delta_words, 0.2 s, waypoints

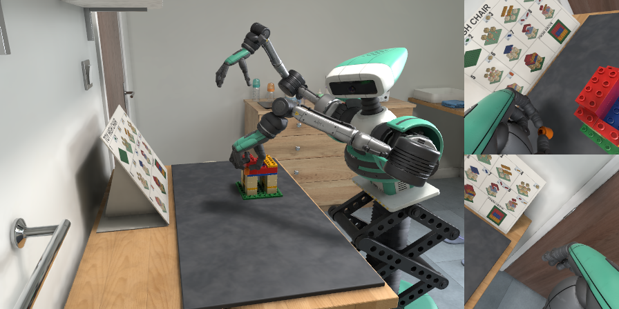R 8 203 1454, 0 100 1, -98 0 -18, 96, tips 15 -12 123, 21 106 124, 4 106 125, -13 107 122, -28 104 102. L 40 392 991, 0 100 0, 98 0 -21, 4, tips 18 -34 106, 18 -59 108, 7 -45 63, -10 -42 56, -22 -42 51. Base. Camera 513, 0 32 95, 100 1 0

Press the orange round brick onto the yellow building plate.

R right 0 tipaway 0t500500500 L right 40 up 22 away 48 cw 1 close 4t501492496i502510495m500501501r500500500l501501500 B500500500
